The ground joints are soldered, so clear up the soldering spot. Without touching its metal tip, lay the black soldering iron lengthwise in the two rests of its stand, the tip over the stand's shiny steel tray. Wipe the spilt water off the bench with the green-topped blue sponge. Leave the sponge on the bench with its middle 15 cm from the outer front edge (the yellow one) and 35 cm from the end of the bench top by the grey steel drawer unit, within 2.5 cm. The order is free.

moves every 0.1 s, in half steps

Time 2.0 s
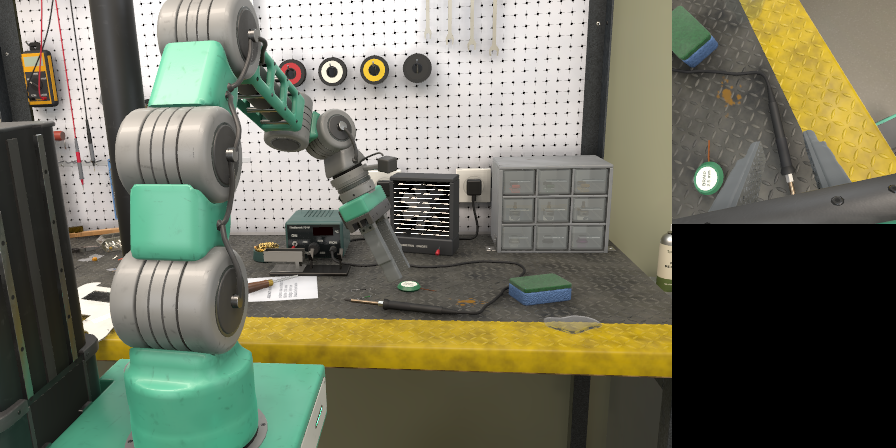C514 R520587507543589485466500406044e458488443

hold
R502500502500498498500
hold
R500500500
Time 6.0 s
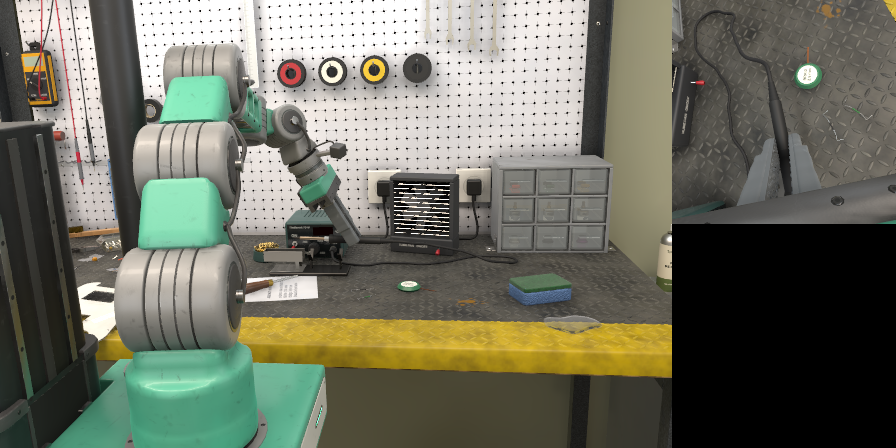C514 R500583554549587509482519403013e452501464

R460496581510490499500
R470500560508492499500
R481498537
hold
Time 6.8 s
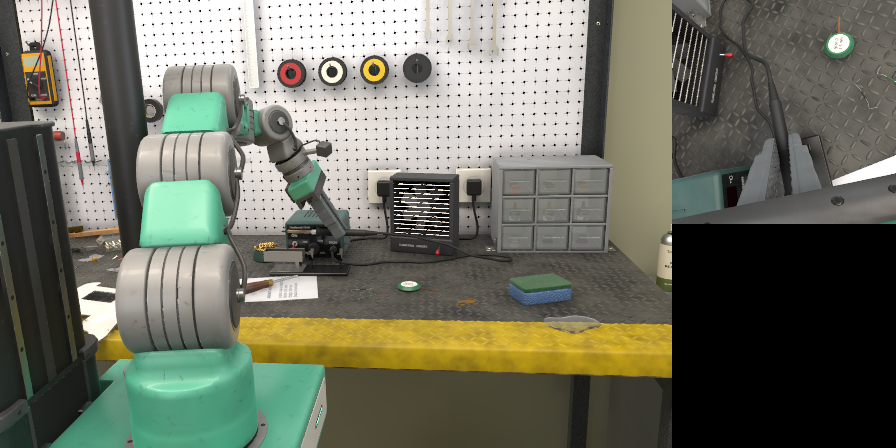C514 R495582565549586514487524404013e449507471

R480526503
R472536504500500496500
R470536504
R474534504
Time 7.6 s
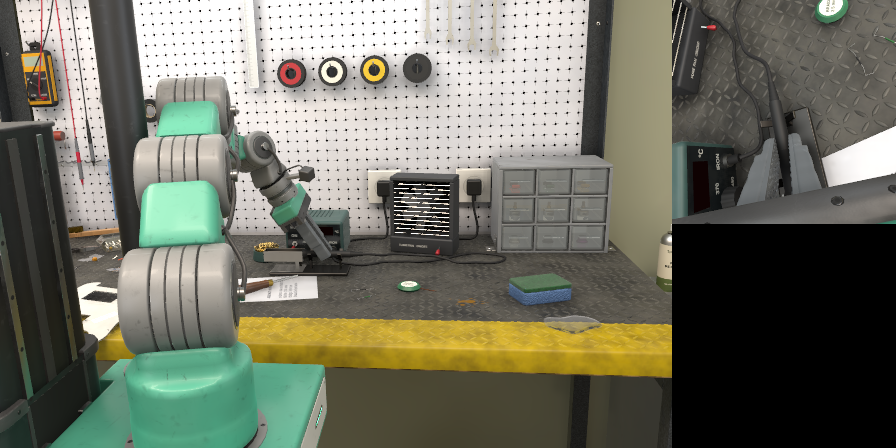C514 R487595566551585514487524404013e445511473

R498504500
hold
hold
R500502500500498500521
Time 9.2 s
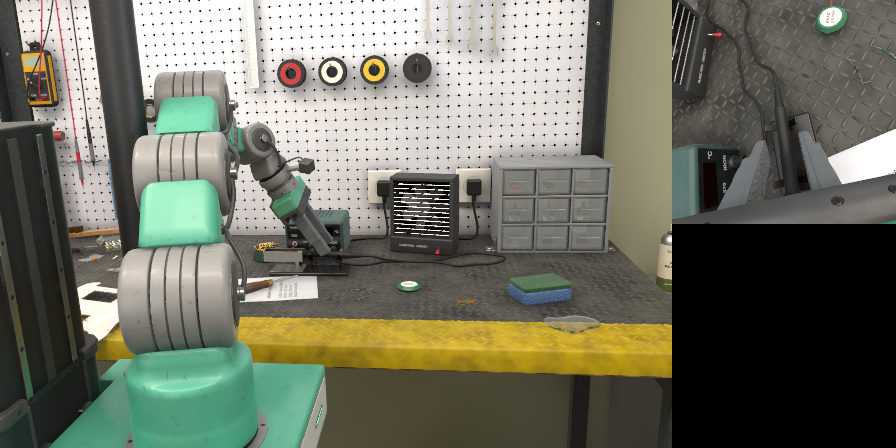C514 R487588565551585515488524404038e445509472

R543428465496496500540
R574450451494492500540
R597478441492490499536
R611500438490488499500
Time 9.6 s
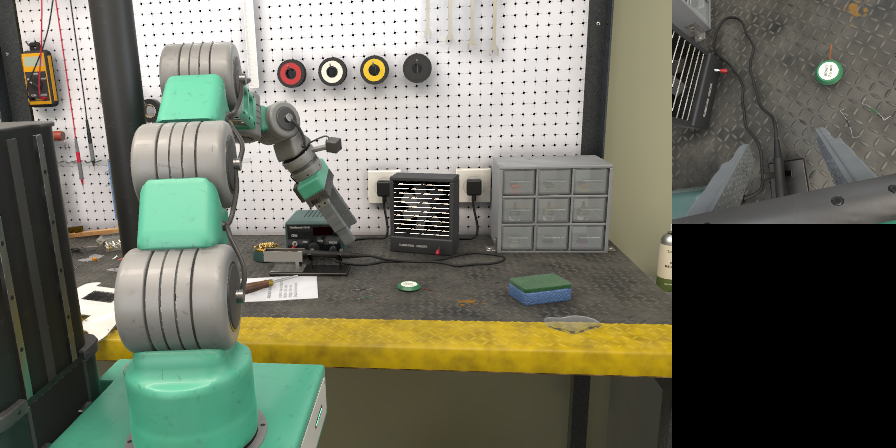C514 R503580555550585514494520402074e451500464

R615504438490488499500
R615506436490488499500
R613506438492488499500
R613506436492488499500
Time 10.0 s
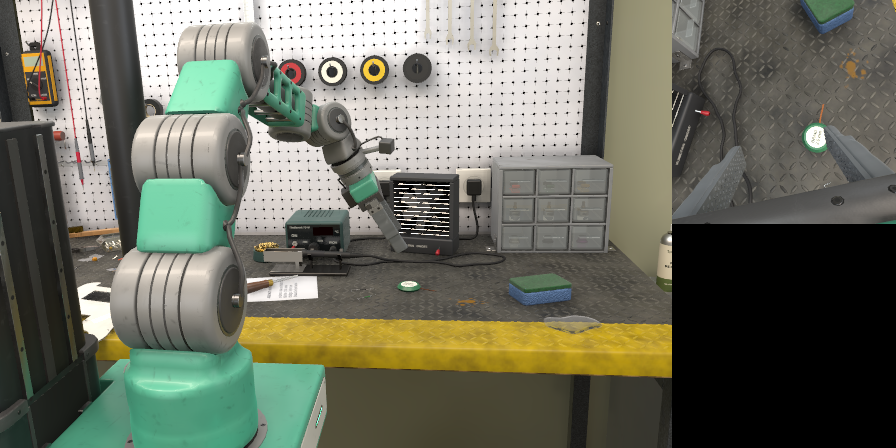C514 R526582543549586513502514401088e460495456

R613504438492488499500
R613504438490488497500
R613504440490488497500
R613506438492488499500
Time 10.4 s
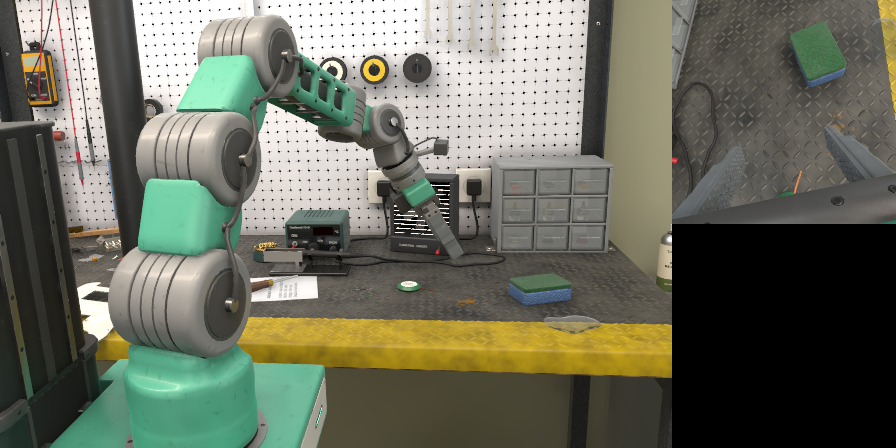C514 R549582531549586511511507401088e468494451

R613506438492490499500
R609506440492490497500
R602506445492490497500
R581504456494492498500
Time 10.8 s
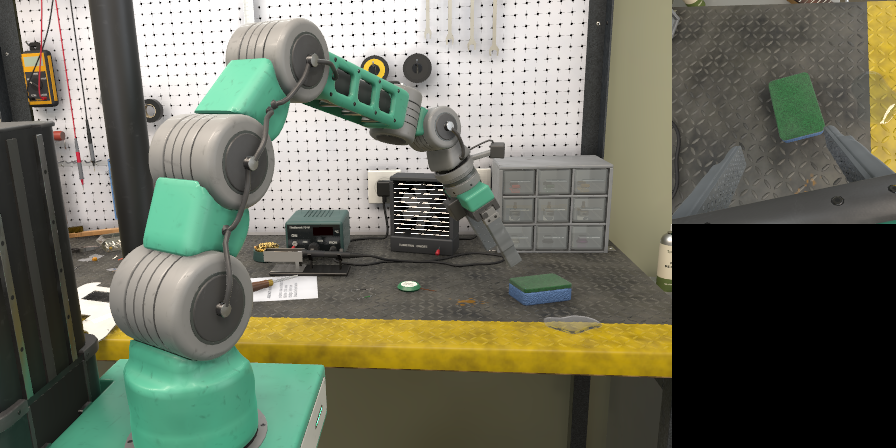C514 R568584520549587511517502402088e477496448

R558502468496494500500
R529500482498496500500
hold
R500498500500500498500
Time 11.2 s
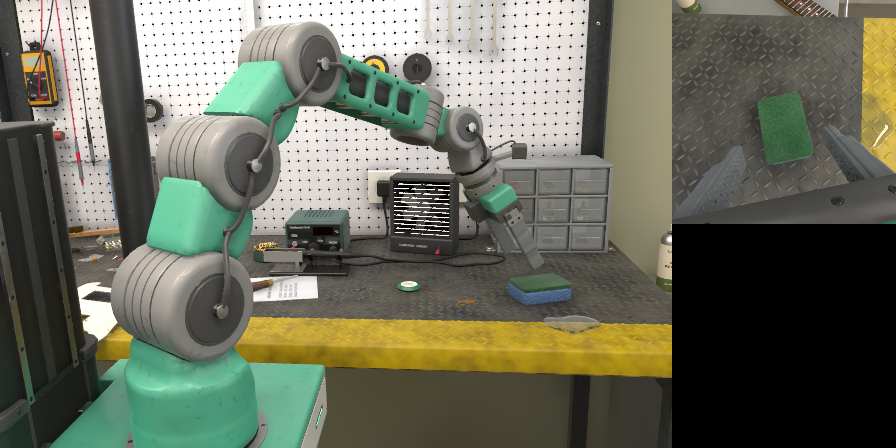C514 R576584516548587510521500402088e481497447

hold
R500500500
R506508500
R514522501
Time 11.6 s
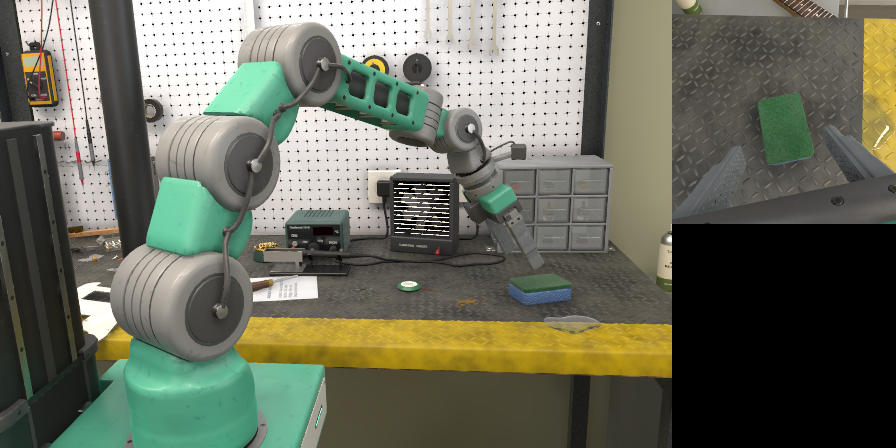C514 R577585516549587510521500402088e481497448

R522538504
R526548506
R527550508
R528552506500498500500
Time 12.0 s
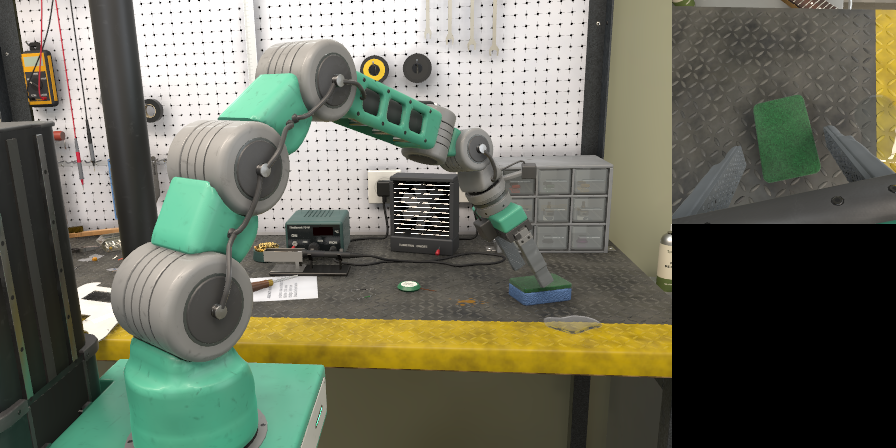C514 R582594518549587510521500402088e486502451

R526546504
R520536501
R512522503
R506510502
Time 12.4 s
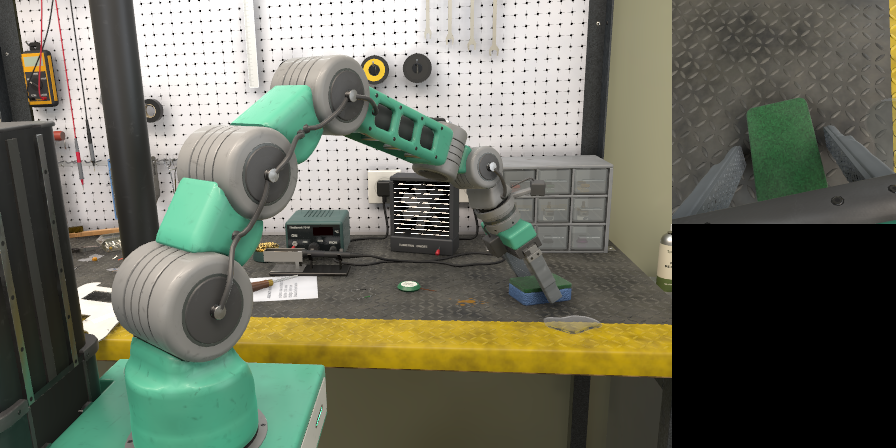C514 R586601518549587510521500402088e490506453

hold
hold
hold
R500500500500500500460
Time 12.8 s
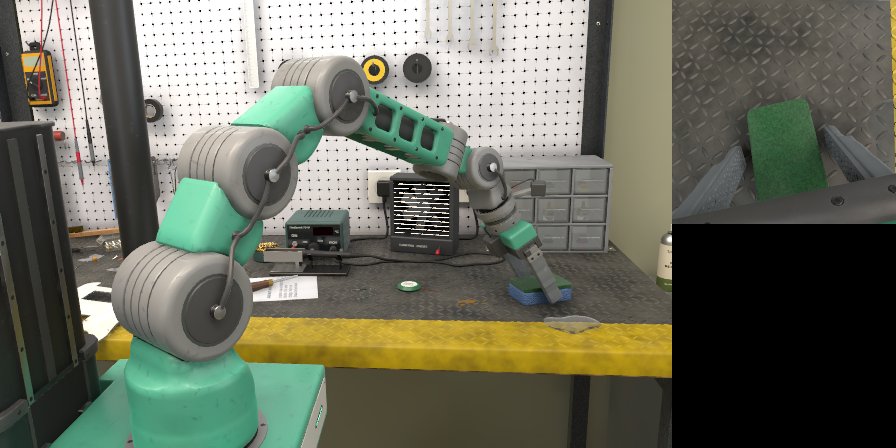C514 R586601518549587511521500402088e490507453

R500500500500500500460
R500500500500500500460
hold
R500500500500500500464
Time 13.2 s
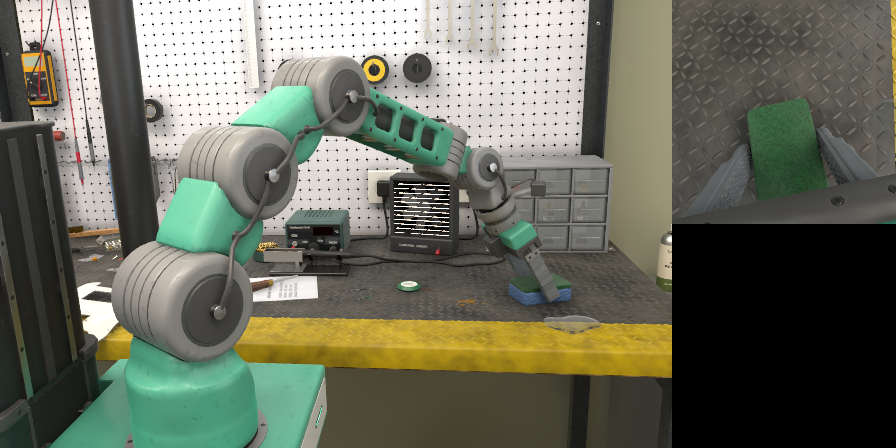C514 R586601518549587511521500402072e490507454

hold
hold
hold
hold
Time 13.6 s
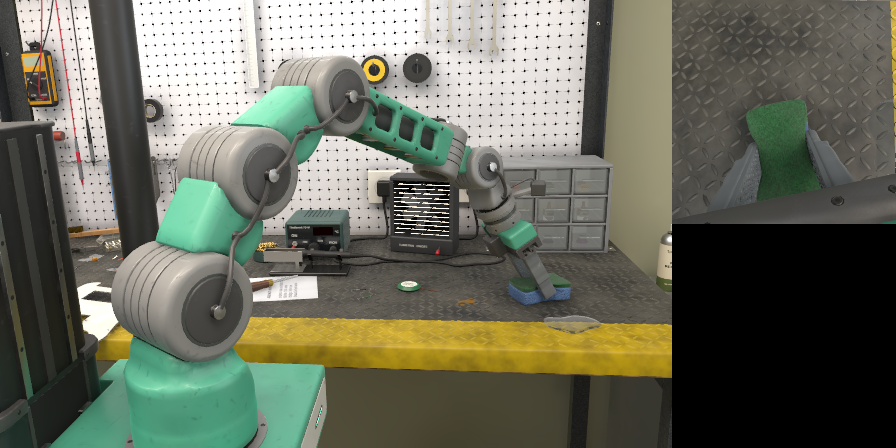C514 R586601518549587511521500402048e490507454

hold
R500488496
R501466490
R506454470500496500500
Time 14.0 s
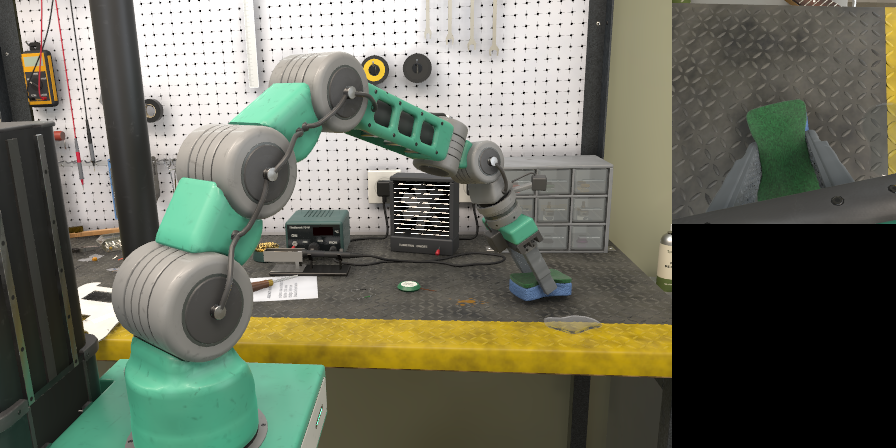C514 R586598518549587511521500402047e489505453

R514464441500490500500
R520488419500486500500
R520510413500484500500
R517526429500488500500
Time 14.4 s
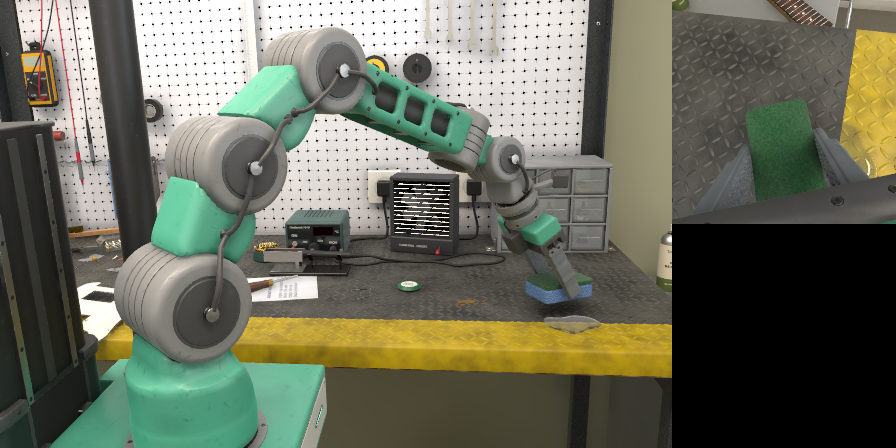C514 R590595502548586515531500405063e488499443

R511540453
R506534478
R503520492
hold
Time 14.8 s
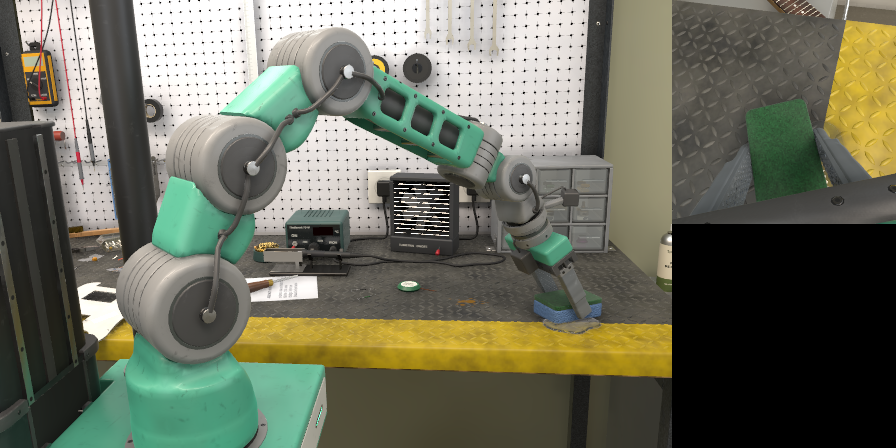C514 R591601497548586516532500405065e490499440

R500500500500498500500
hold
hold
hold
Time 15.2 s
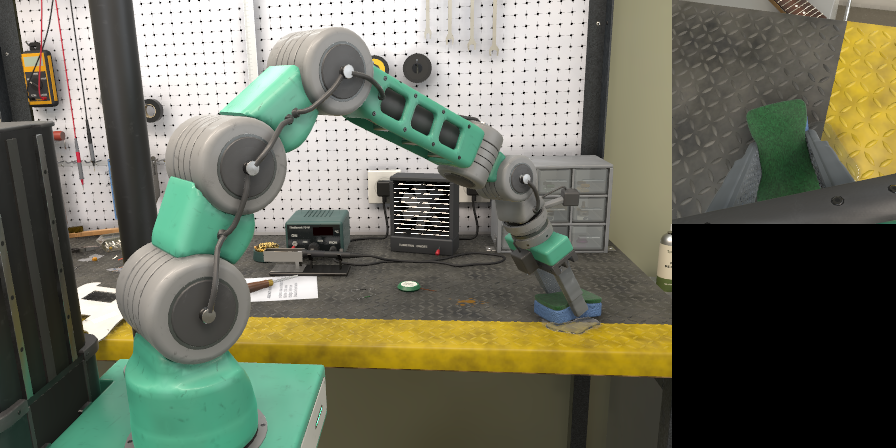C514 R591601498548586516533500406047e490499440

R505504486
R510508471
R515508453
R518506443
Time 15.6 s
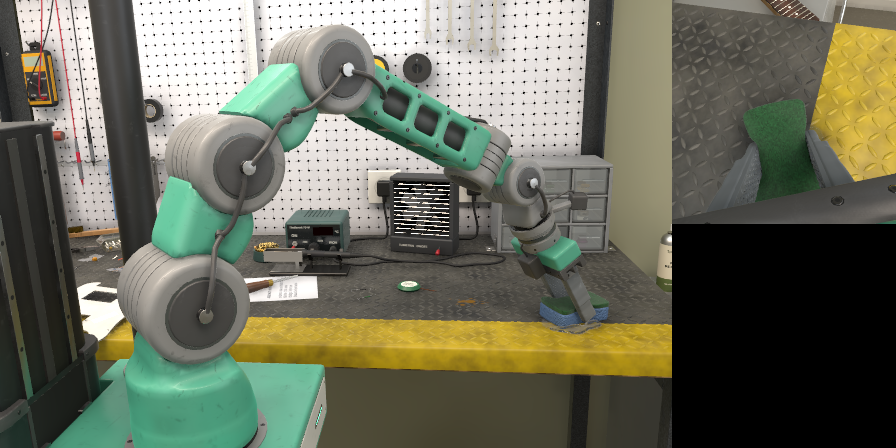C514 R593601492548586517533500406047e491499438

R516504439
R508504440
R486504451
R464504465
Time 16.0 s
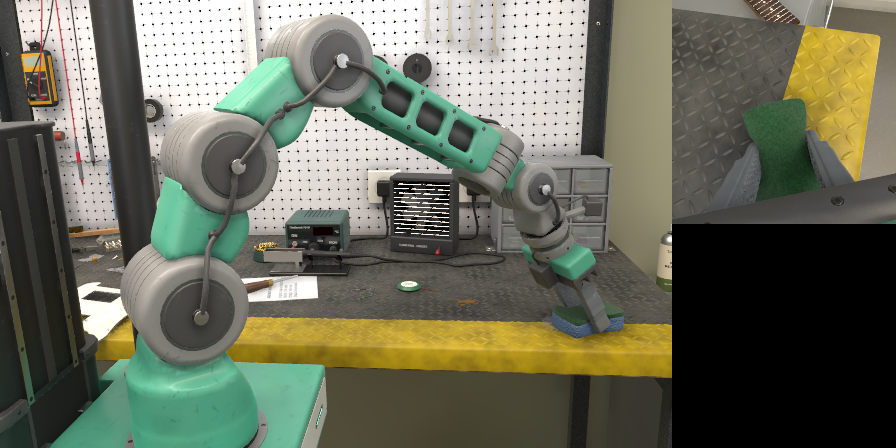C514 R594601483548586517533501406047e490496433

R456504495
R460504523
R467506546
R472504554
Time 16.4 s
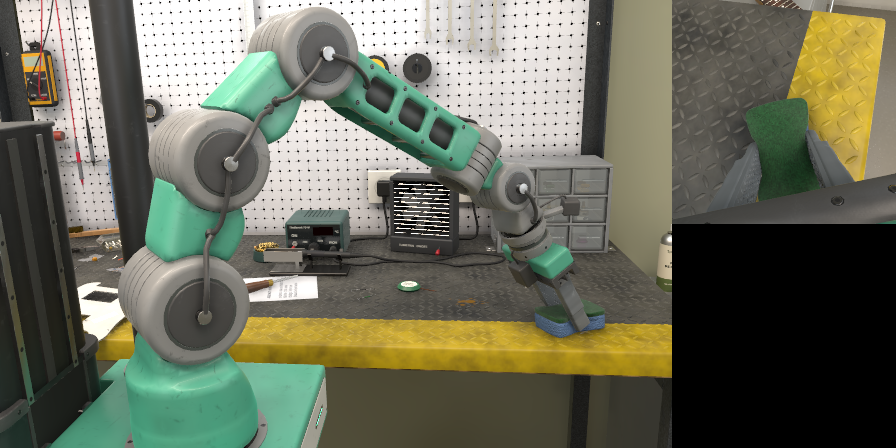C514 R586601486548586516532500405047e486494434

R478504555
R480504553
R487504537
hold
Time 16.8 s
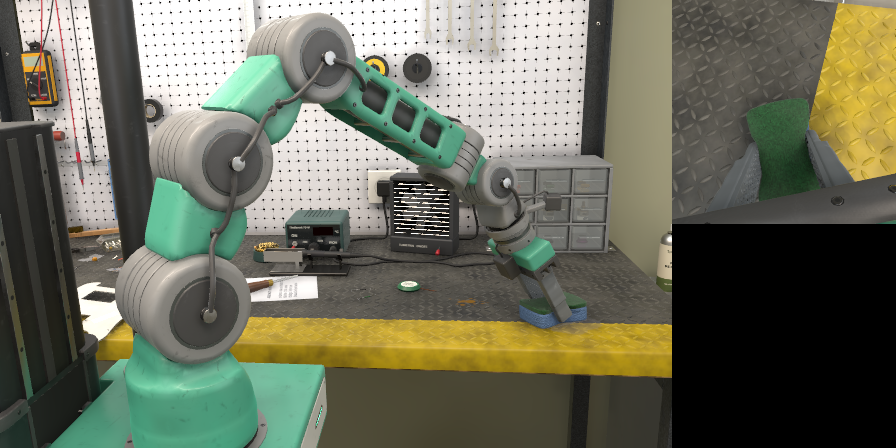C514 R583601494548586516532499405047e485495438

hold
hold
R492480505
R481458509
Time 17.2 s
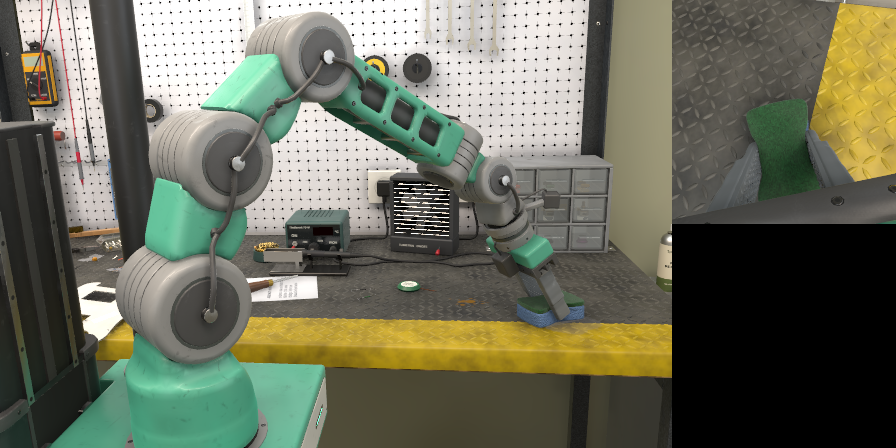C514 R583601495548587516533499406047e484495438

R455448519502492500500
R426460527500482500500
R403478535500474502500
R397496539500472502500
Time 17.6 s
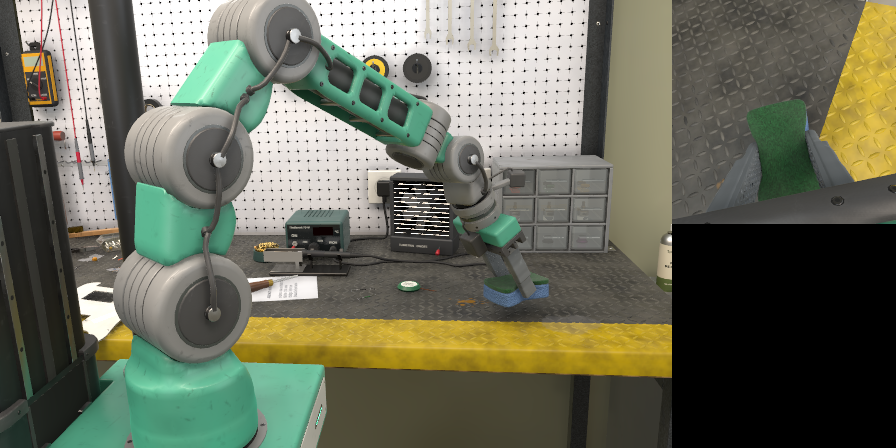C514 R567592501545586522545500410047e475489433

R409518534500476502500
R430534527500482500500
R457542517
R479536509
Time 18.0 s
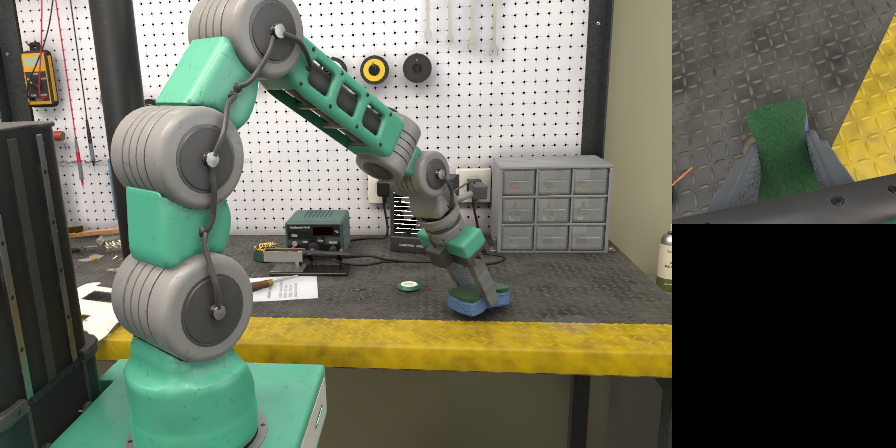C514 R554599505543586527553500415047e470488432

R492522501
hold
hold
R500502500
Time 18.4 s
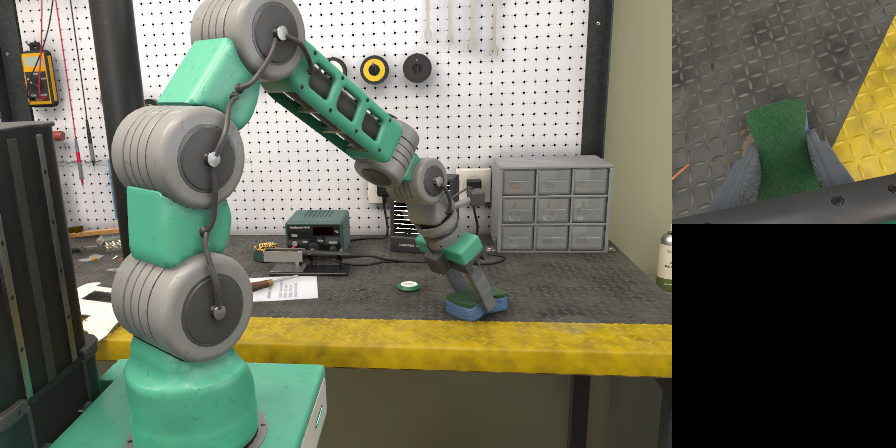C514 R554600505543586527553500415047e471489433

hold
hold
R500500500500500500531
hold
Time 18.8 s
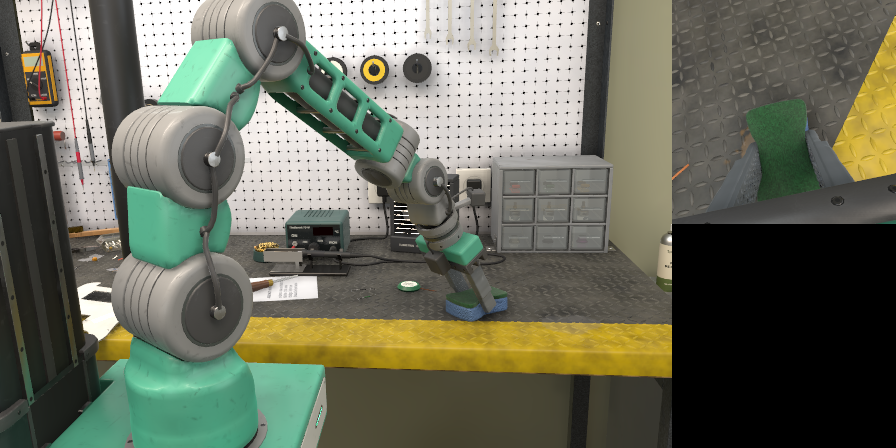C514 R554601505543586527553500416047e471489433

hold
hold
hold
hold
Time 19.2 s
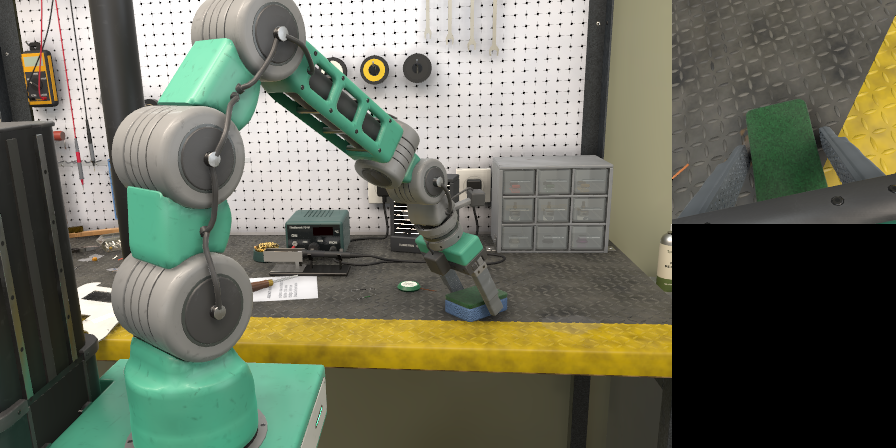C514 R554601505543586527554500416078e471489433

R500496500
R494482496
R487462491
R477438486
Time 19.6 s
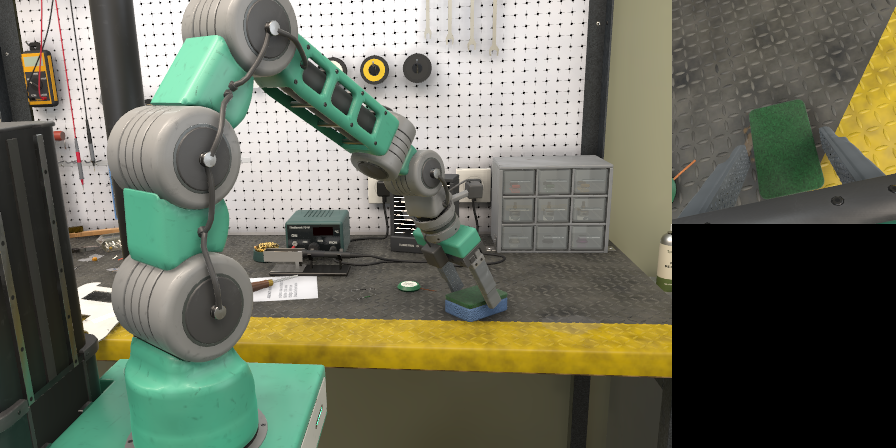C514 R553597505543586527553500416078e469487431

R471424482
R471420482
R473424482
R477440484
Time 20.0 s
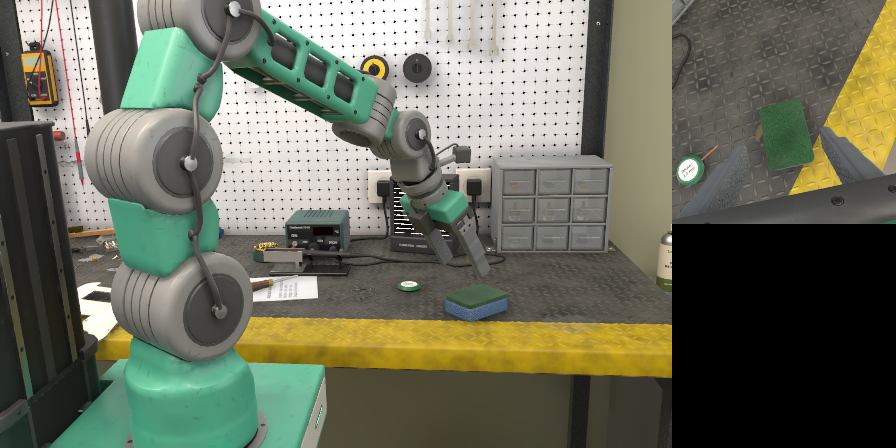C514 R546580501543586527554500416078e460483422

R485456489
R492478493
hold
hold
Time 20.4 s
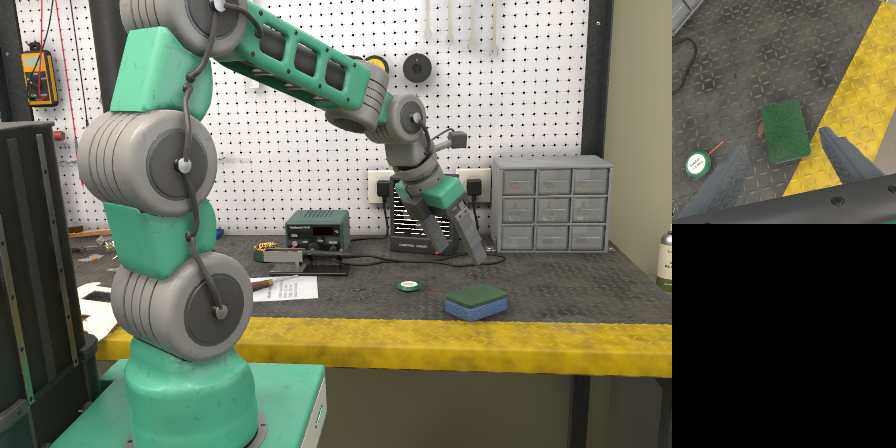C514 R545576500543586527553500416078e457482419

hold
Re502496502
hold
hold
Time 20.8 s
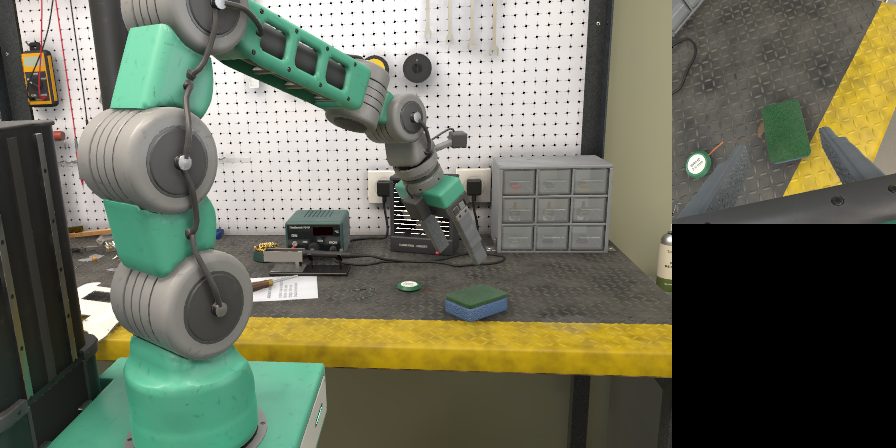C514 R545576500543586527553500415078e457481419

hold
hold
hold
hold
